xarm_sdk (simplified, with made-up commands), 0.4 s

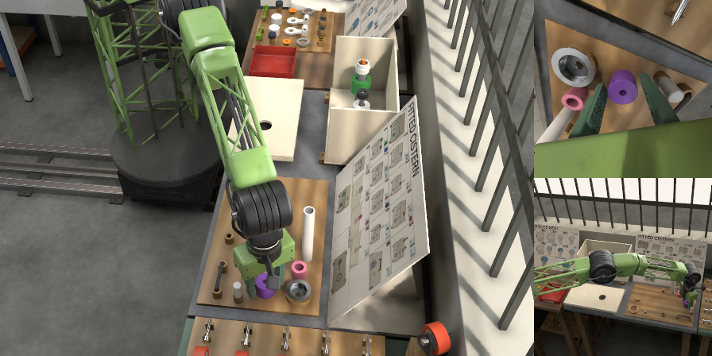R 1139 -313 821, 0 0 -100, -14 -99 0, 54. Base. Camera 1702 -682 1819, -58 39 -71, 58 82 -2
arm.set_servo_cartesian([1139.4, -312.8, 821.3, 179.9, -0.1, -7.9])
arm.set_gripper_position(444)
base.move(0.0, 0.0, 0.0)

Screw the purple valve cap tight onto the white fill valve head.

arm.set_servo_cartesian([1139.4, -312.8, 819.3, 179.9, -0.2, -7.9])
arm.set_gripper_position(280)
base.move(0.0, 0.1, 0.0)
